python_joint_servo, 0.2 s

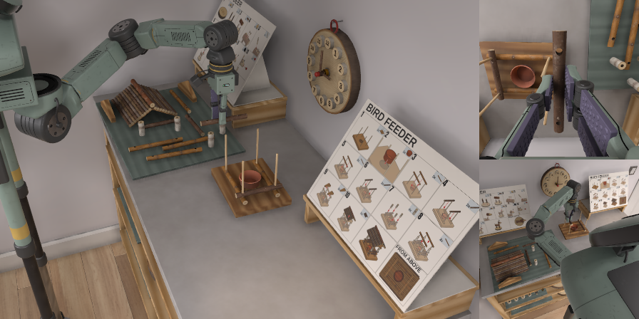R joints -38 108 74 96 69 104 118, 698 -112 208, -1 0 -100, 2 100 0, 14. Torso joints 603. Base. Camera 233 -1357 982, 32 76 -57, 92 -38 1
arm.servo_j([-0.663, 1.878, 1.291, 1.680, 1.212, 1.808, 2.059])
arm.gripper.move(0.014)
torso.move(0.603)
base.move(0.000, 0.000, 0.000)

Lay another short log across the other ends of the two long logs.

arm.servo_j([-0.568, 1.870, 1.345, 1.562, 1.265, 1.795, 2.110])
arm.gripper.move(0.009)
